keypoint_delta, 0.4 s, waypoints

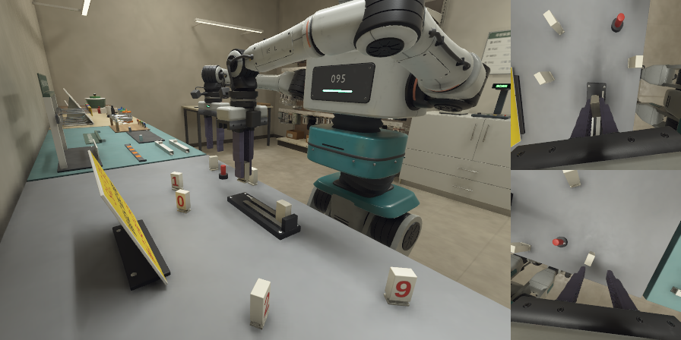R -151 220 923, 0 100 0, -74 0 67, 51. L -28 210 608, 0 100 0, 69 0 73, 17. Base. Camera 303, 1 32 95, 100 -2 0

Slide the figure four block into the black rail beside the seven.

R500500500 L500550502491500486508500517
